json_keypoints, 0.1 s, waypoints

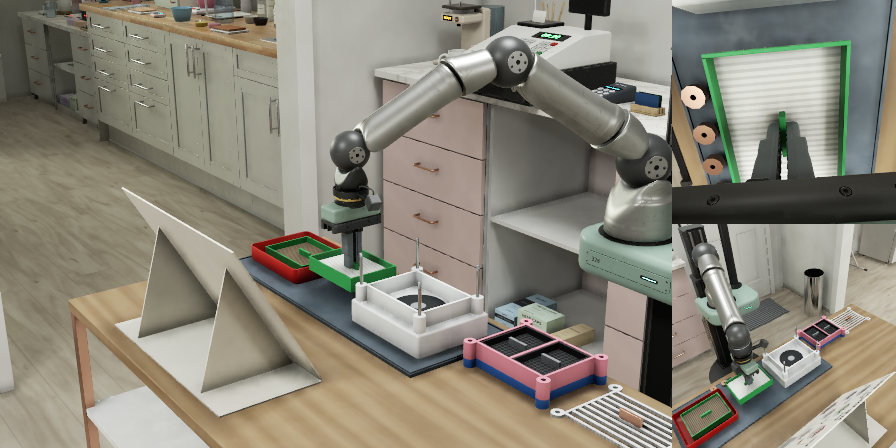R 650 -197 76, 0 0 -100, 100 0 0, 5. Base. Camera 1654 1273 771, -52 -79 -33, -83 56 -2
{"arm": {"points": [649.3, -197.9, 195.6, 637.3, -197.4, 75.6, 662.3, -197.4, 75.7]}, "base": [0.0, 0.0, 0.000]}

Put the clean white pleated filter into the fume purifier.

{"arm": {"points": [650.1, -194.0, 247.7, 640.5, -193.5, 127.7, 660.6, -193.5, 127.7]}, "base": [0.0, -0.2, 0.000]}
